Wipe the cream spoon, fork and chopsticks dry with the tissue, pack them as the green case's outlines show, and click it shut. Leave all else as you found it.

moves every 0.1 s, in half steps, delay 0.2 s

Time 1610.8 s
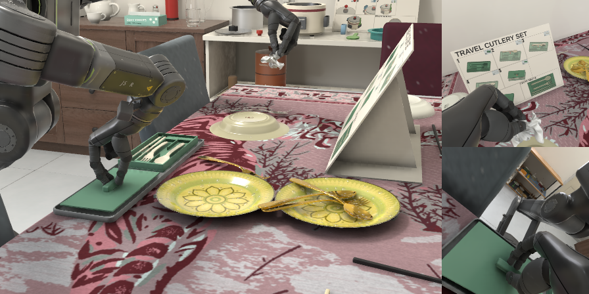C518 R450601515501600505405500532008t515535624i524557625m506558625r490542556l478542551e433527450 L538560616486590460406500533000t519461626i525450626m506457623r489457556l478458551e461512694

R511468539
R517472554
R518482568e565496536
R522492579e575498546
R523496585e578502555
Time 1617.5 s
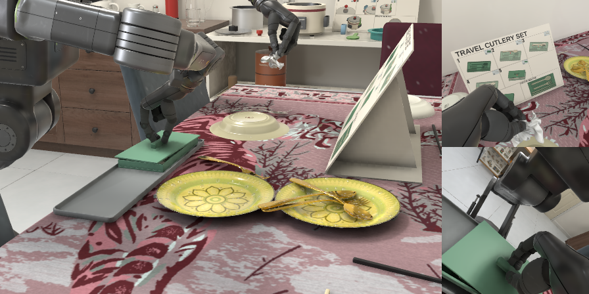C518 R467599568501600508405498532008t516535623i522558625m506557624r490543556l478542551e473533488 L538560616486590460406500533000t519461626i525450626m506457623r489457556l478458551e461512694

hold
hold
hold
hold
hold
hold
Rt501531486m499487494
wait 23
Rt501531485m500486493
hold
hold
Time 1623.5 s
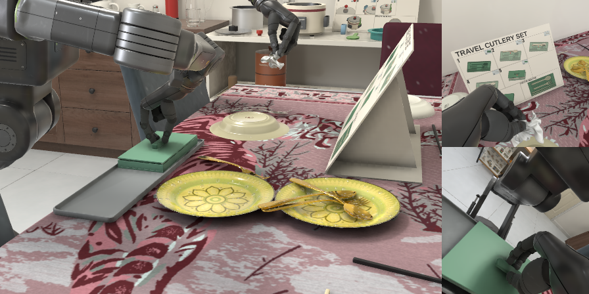C518 R467599568501600508405498532008t514535624i525558625m504558625r490543556l478542551e473533488 L538560616486590460406500533000t519461626i525450626m506457623r489457556l478458551e461511694

hold
hold
hold
hold
hold
hold
Rt504531485i496484493
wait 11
Rt505531485i496483492m502485492
hold
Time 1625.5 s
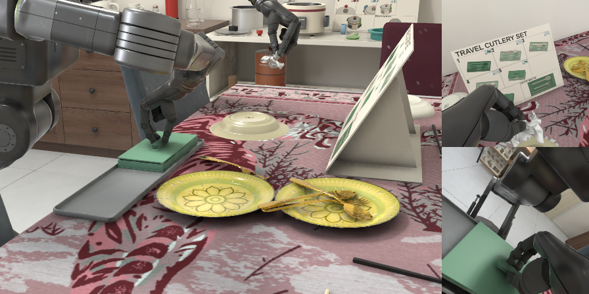C518 R467599568501600508405498532008t514535624i524558625m504558625r490543556l478542551e473533488 L538560616486590460406500533000t519461626i525450626m506457623r489457556l478458551e461511694

hold
R498500500
R498502500
R498504500
hold
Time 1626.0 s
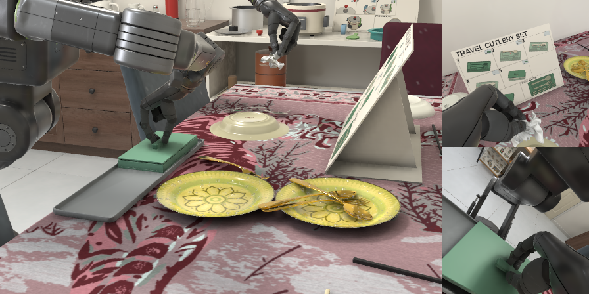C518 R467599568501600508405498532008t515535624i524557625m508558625r490543556l478542551e473534488 L538560616486590460406500533000t519461626i525450626m506457623r489457556l478458551e461511694

R500502498
hold
hold
hold
hold
hold
hold
hold
hold
hold
Rt505531485
hold
hold
hold
R498502498
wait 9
Rt506532485m497485492
hold
hold
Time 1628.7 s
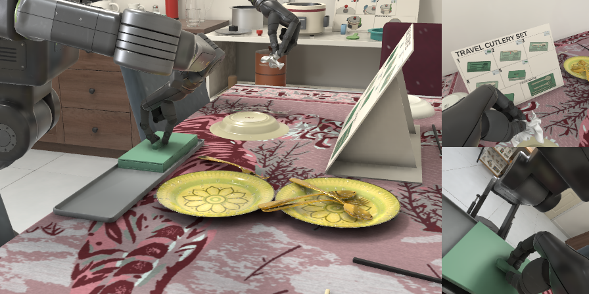C518 R467600568501600509405498532008t515535624i524557625m508558625r490543556l478542551e473534488 L538560616486590460406500533000t519461626i525450626m506457623r489457556l478458551e461512694

hold
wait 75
R498506500
R498510500
R498512498
R498516498
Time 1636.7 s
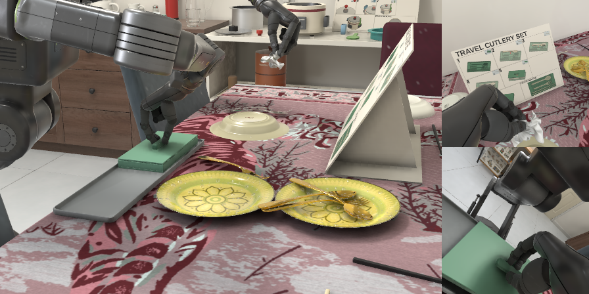C518 R467600568501600509405498532008t515535624i524557625m506557625r490543556l478542551e473534488 L538560616486590460406500533000t519461626i525450626m506457623r489457556l478458551e461511694

R500520498
R500520498t504532485i497485494
R500520498
hold
hold
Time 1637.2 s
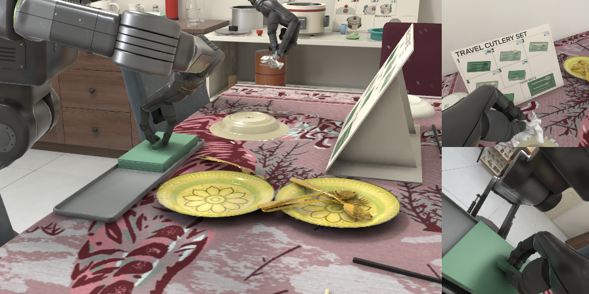C518 R467600568501600509405498532008t515535624i524557625m506558624r490543556l478542551e473534488 L538560616486590460406500533000t519461626i525450626m506457623r489457556l478458551e462512694

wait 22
R498514498
R498510498
R498504498e503496505
R498500498
R498494500
R498490498
hold
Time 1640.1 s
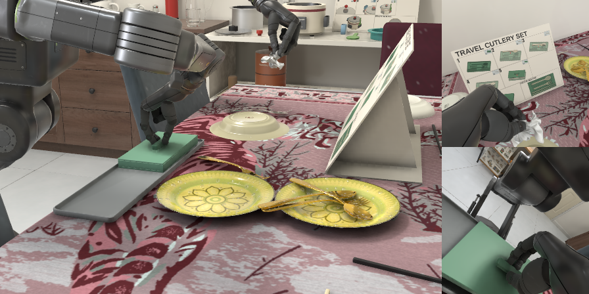C518 R467600568501600508405498532008t515535624i524558625m506558625r490543556l478542551e473533488 L538560616486590460406500533000t519461626i525450626m506457623r489457556l478458551e461512694

R498494500
hold
hold
hold
hold
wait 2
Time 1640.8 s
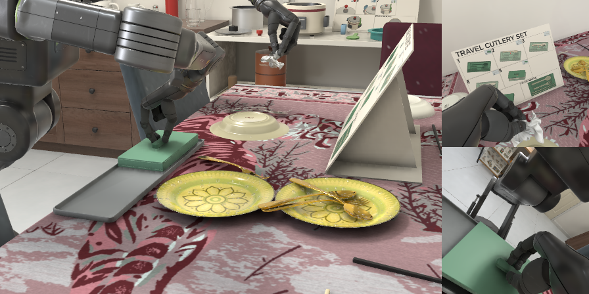C518 R467599568501600508405498532008t515535624i524558625m506558625r490543556l478542551e473533488 L538560616486590460406500533000t519461626i525450626m506457623r489457556l478458551e461512694

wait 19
R498500498
R498502498
R498504498
R498504500
R498504500
hold
hold
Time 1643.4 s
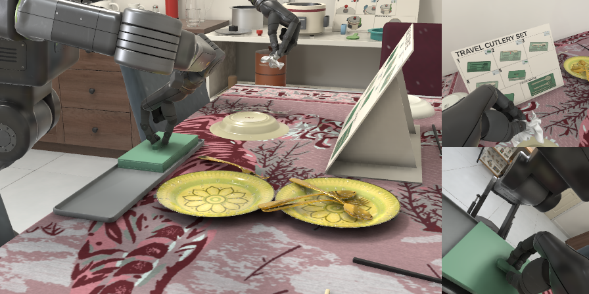C518 R467600568501600509405498532008t515535624i524558625m506558625r490543556l478542551e473534488 L538560616486590460406500533000t519461626i525450626m506457623r489457556l478458551e461512694

hold
Rt504529487
Rt502515495i498492497m500492496
Rt500499500i500501500m500500501
Rm500501500
Rt500499500i500502500m500502500
Rt500499500i500502500m500502500
Rt500497500i500503500m500503500
Rt500491500i500510500m500509500r500499502l500499501
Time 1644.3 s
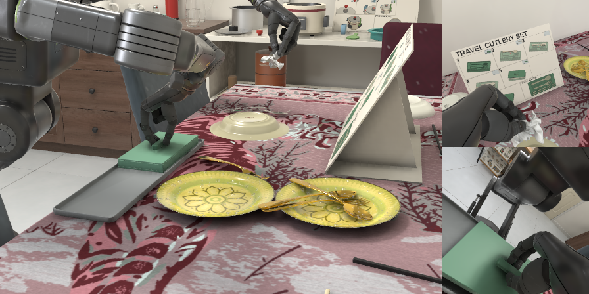C518 R467600568501600508405498532013t515532624i524560625m506560625r490543556l478542551e473534488 L538560616486590460406500533000t519461626i525450626m506457623r489457556l478458551e461512694

Rt500490500i500511500r500498506l501498505
Rt501490500i500511500r500499505l500499504
Rt501493500i500503500r500499503l501498504
Ri500499500r500498503l501499504
Rt500498501i500497500r500498504l501499504
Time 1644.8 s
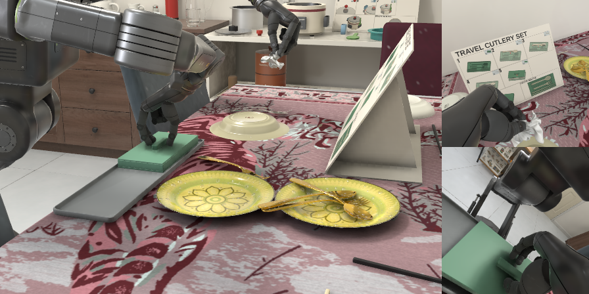C518 R467600568501600508405498532034t515522624i524572625m506569625r490541561l478540555e473534488 L538560616486590460406500533000t519461626i525450626m506457623r489457556l478458551e461512694

Rt500506500i499499500m500497499r500500504
Rt501516498i499496499m500494498r500501500l500501499
Rt502524494i499492498m500490497r500500497l501500497
Rt500498500i500500501m500503501r500500499l501500500
Rt499490502i501503501r500500502l500500502
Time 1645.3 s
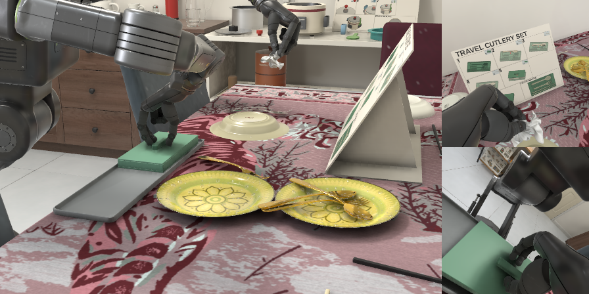C518 R467601568501600508405498532017t516533622i523566624m506563623r490540563l479539557e473534488 L538560616486590460406500533000t519461626i525450626m506457623r489457556l478458551e461512694

R496496499t498486503m500508502r500501503l500500502 L495498493
R498484500t499494501m500503500r500500502l500500502 L488502467
R500472498r500500501l500500501 L479504435498504500500e521488475
R499464496t500501500m500499500 L474506418498506500500
R497464493 L472508418
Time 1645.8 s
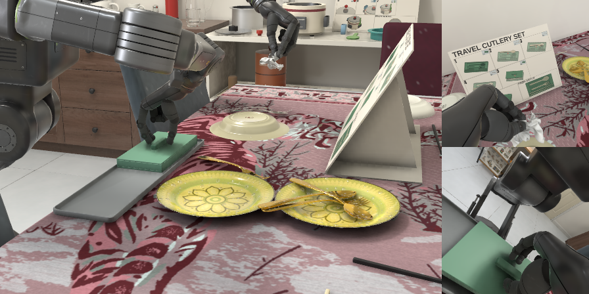C518 R467598568501600508405498532032t515523624i524569625m506570625r490540566l479539560e473532488 L536561610486590459406500534000t519461626i525450626m506457623r489457556l478458551e463510692

R498462479496506499500 L472510420500504502500
R499456461492510497500 L474506418498506502500e530486457
R497450438489516494500e469454446 L472508418498506500500e530488455
R495446424487522494500e457452433 L472508420498506500500e528492454
R494450418489526494500e444460427 L470510419498506500500
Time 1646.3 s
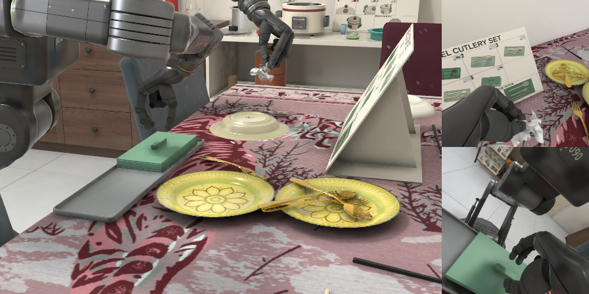C518 R467587560503600504408502538030t515524624i524569625m506569625r490540566l478539560e469525480 L529563588483589459408500538000t519461626i525450626m506457623r489457556l478458551e470507682

R496458418494526497500e434476425 L472510420498506500500
R497468416502530502500e419488420 L472510420500506500500
R495476416507534505500 L471514422500506502500
R494482418511534506500 L471512422498506500500
R494484420513534506500 L471512424498506500500
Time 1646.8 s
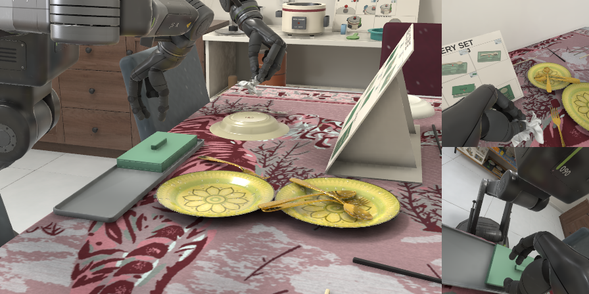C518 R466577538505600500421503561030t515524624i524569625m506569625r490540566l478539560e449519459 L522567567480589459410500544000t519461626i525450626m506457623r489457556l478458551e478506668

R494486418511536508500 L471510424498506500500
R494484420511536508500 L473512424498506500500e517506440
R494484420511536506500 L473512426498506502500e515506438
R494486420511534506500 L474512428498506502500e513510437
R496486420511534506500 L475516435498506500500
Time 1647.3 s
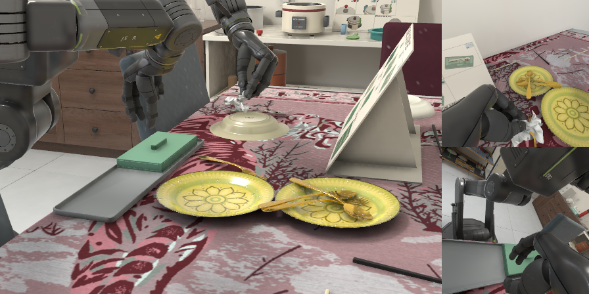C518 R465573516501599511445491583030t515524624i524569625m506569625r490540566l478539560e422521446 L515570546477588459413500549000t519461626i525450626m506457623r489457556l478458551e483508652

R496484422511534506500 L478516441498506500500
R494486422511534508500 L479522446498504500500
R494484420513536508500 L479528447498504500500
R494484420511536506500 L480530452500504500500
R494486422511534506500 L481530456500504498500e501518451
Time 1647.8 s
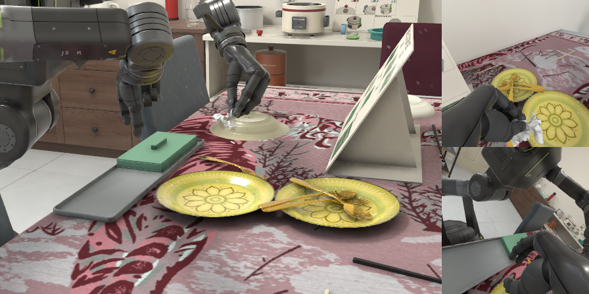C518 R464570495499597523475478594030t515524624i524569625m506569625r490540566l478539560e401523443 L509576530474588459415500553000t519461625i525450626m506457623r489457556l478458551e485514638

R492486421511534506500 L483530458500504498500
R492486421511536506500e457508504 L483530460498504500500e499536459
R494484422511536506500e464510506 L483530460498504500500e498552463
R494484422511534506500 L485530461500504500500e496558465
R494486420511534508500 L483530458500504500500e493558460
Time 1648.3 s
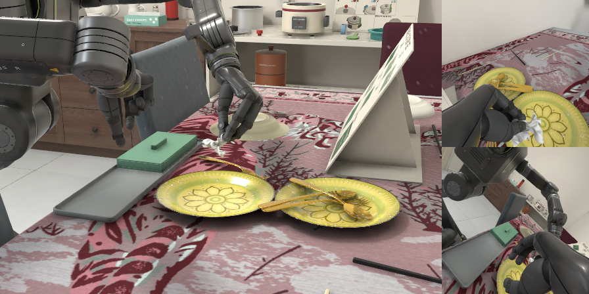C518 R462566474504594533507467594030t515524624i524569625m506569625r490540566l478539560e388524444 L505585518473588461418500557000t519461625i525450626m506457623r489457556l478458551e485522627

R494486420513536508500 L483530458500504500500e489558459
R494486422511534506500 L483530458498504500500e485554459
R493486426511532506500 L485530461498504500500e483552460
R494490454508522503500 L490518476e487534473
Le494514487
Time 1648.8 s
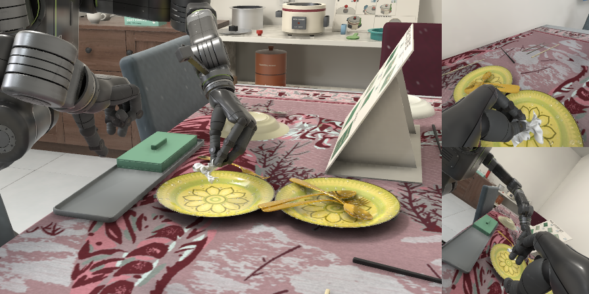C518 R461563453509590542537458583030t515524624i524569625m506569625r490540566l478539560e383524445 L500593507471588461420500560000t519461625i525450626m506457623r489457556l478458551e482536618

R500496502 L500496502500500498500
hold
hold
hold
hold
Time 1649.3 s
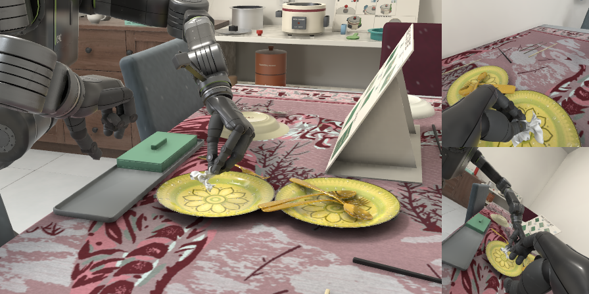C518 R461563451511590542541457581030t515524624i524569625m506569625r490540566l478539560e383524445 L500594506472588462420500560000t519461625i525450626m506457623r489457556l478458551e481538617

R501496506
hold
hold
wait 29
L500510502e494522497
L500522500e491540496
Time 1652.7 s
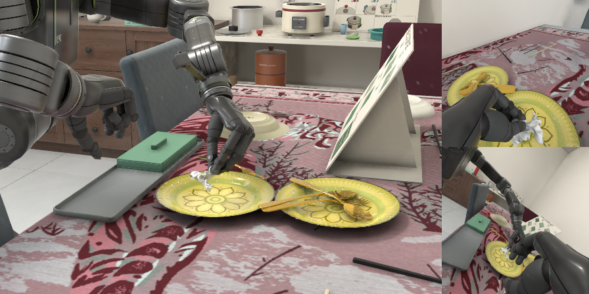C518 R461563451511590542541457581030t515524624i524569625m506569625r490540566l478539560e383524445 L500594506472588462420500560000t519461625i525450626m506457623r489457556l478458551e481538617

L500530500e487548494
L500528500e485546493
L500524500e485538493
L500520500e487530492
L500516500e489524492
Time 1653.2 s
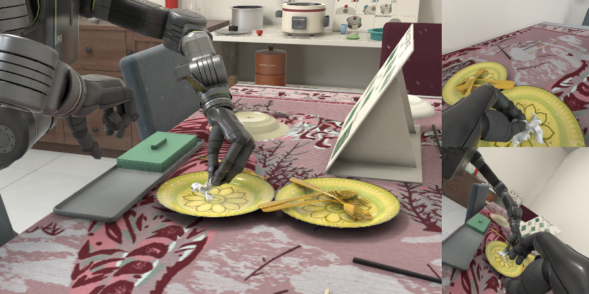C518 R461563451511590542541457581030t515524624i524569625m506569625r490540566l478539560e383525445 L500601506471588462420500560000t519461625i525450626m506457623r489457556l478458551e479548616

L498514502e491520494
Le493512495
hold
hold
hold
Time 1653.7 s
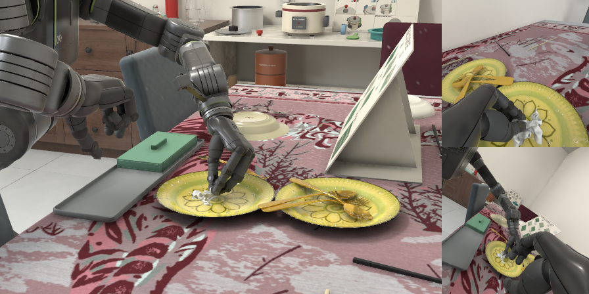C518 R461563451511590542541457581030t515524624i524569625m506569625r490540566l478539560e383524445 L500604505472588462420500560000t519461625i525450626m506457623r489457556l478458551e477552616

hold
L500498502
L499498504
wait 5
Lt497494497i499501499m501494501r500500502l500501501
Lt496508500i501488502m501481503r500500504l502503503
Lt496520499i499476500m501470503r501502508l501502507
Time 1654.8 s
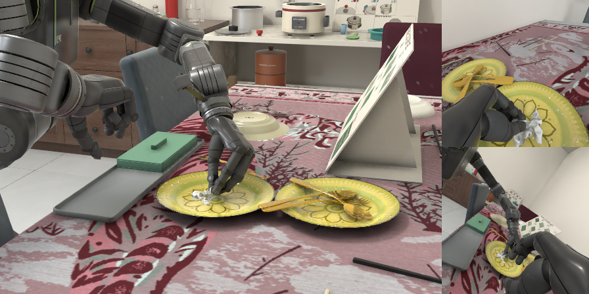C518 R461563451511590542541457581030t515524624i524569625m506569625r490540566l478539560e383524445 L500604506472588462420500560000t519461625i525450626m506457623r489457556l478458551e477553616

Lt498522499i500475500m500477501r500502504l501501504
Li499482497m499483499r500501503l500500503
Lt500507499r500500502l500500502
Lt500502500m500495500
L500498502r500500502l500500502
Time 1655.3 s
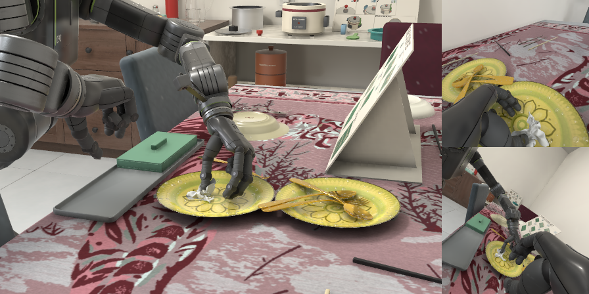C518 R461563451511590542541457581030t515524624i524569625m506569625r490540566l478539560e383524445 L500604506472588462420500560043t515483624i524424625m506425625r490459563l479461557e477553616

Lr500501501
Lr500501501
Lr500501501
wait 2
L501484504
L504472509
L506464511
L506462511
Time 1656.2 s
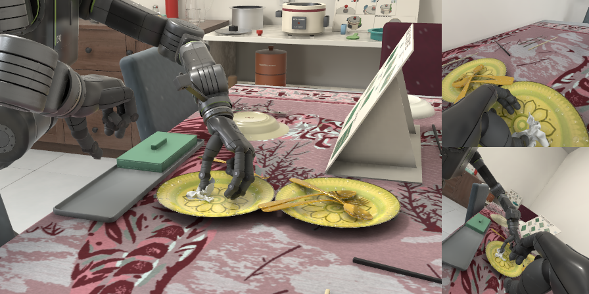C518 R461563451511590542541457581030t515524624i524569625m506569625r490540566l478539560e383524445 L501602506472588462420500560045t515483624i524423625m506423625r490460566l478461559e478551617

L506454509
L504448509
L506440511
L507434516e514462511
L510434524e515460519
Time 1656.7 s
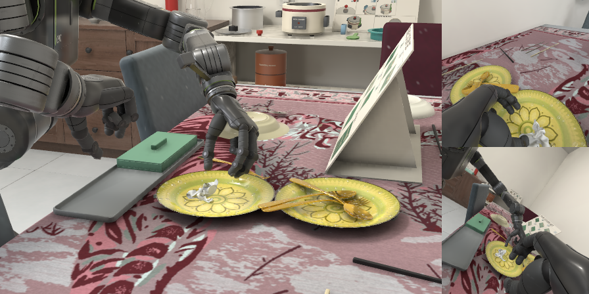C518 R461563451511590542541457581030t515524624i524569625m506569625r490540566l478539560e383524445 L502591508472588462420500560045t515483624i524423625m506423625r490460566l478461559e480546620

L512440537
L514454555500496502500
L518466572500492502500
L523474587500490500500
L526476596500490500500e503486584
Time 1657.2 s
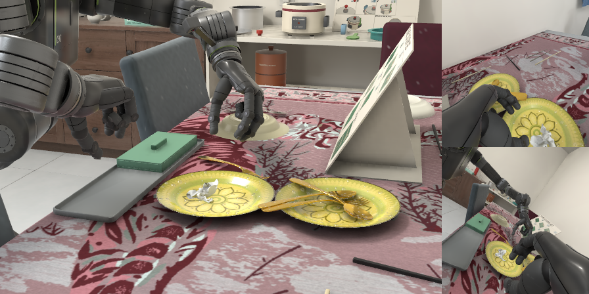C518 R461563451511590542541457581030t515524624i524569625m506569625r490540566l478539560e383524445 L506577518472588461419500558045t515483624i524423625m506423625r490460566l478461559e484539631

L525476600500492500500e499484585
R498498502 L524478602500492500500e493486584
L525478600500492502500e488488581
L525478600500490502500
L525478600500490500500
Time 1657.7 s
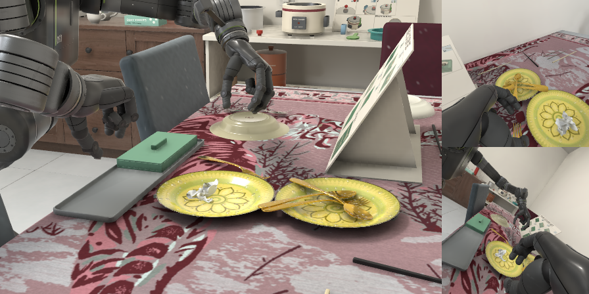C518 R461563451511590542541457581030t515524624i524569625m506569625r490540566l478539560e383524445 L513571543476588459414501551045t515483624i524423625m506423625r490460566l478461559e482536655

L525480600502490500500
L525482600502490500500
L526484602500488500500e469486572
L526486602500488500500e465486569
L526486602500488500500e462490562
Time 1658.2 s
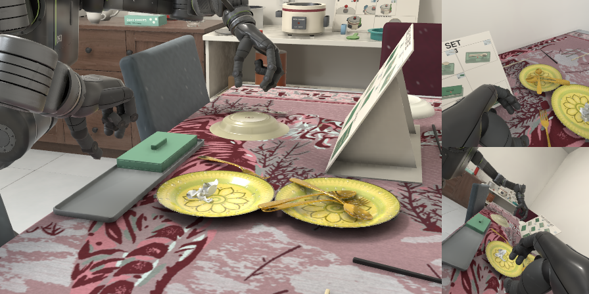C518 R461563451511590542541457581030t515524624i524569625m506569625r490540566l478539560e383525445 L520566569480588457409500542045t515483624i524423625m506423625r490460566l478461559e475533675

L527486600500488500500e461492558
L527488600500488502500e462492554
L528488603500488502500e461492550
L526488596500488500500
L515492562
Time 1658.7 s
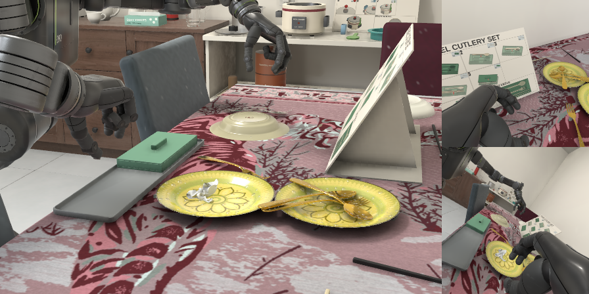C518 R461563451511590542541457581030t515524624i524569625m506569625r490540566l478539560e383525445 L527563595485588454405500532045t515483624i524423625m506423625r490460566l478461559e465531691

hold
hold
hold
hold
L499498504
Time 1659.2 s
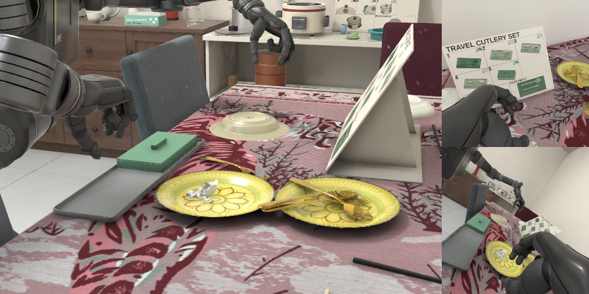C518 R461563451511590542541457581030t515524624i524569625m506569625r490540566l478539560e383524445 L530562605487588454404500528045t515483624i524423625m506423625r490460566l478461559e462531694

hold
hold
hold
hold
hold
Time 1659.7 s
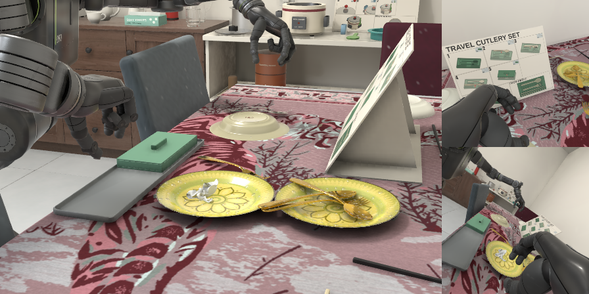C518 R461563451511590542541457581030t515524624i524569625m506569625r490540566l478539560e383524445 L530562606487588454404500528045t515483624i524423625m506423625r490460566l478461559e462531694

hold
hold
hold
hold
hold
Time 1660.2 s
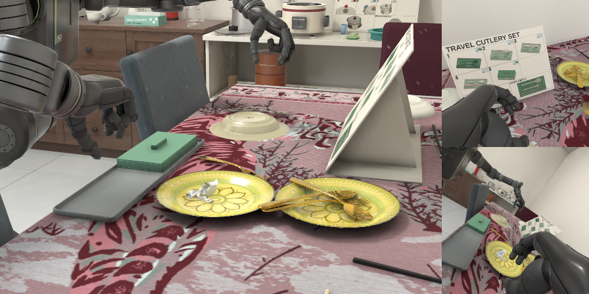C518 R461563451511590542541457581030t515524624i524569625m506569625r490540566l478539560e383524445 L530562605487588454404500528045t515483624i524423625m506423625r490460566l478461559e462531694

done
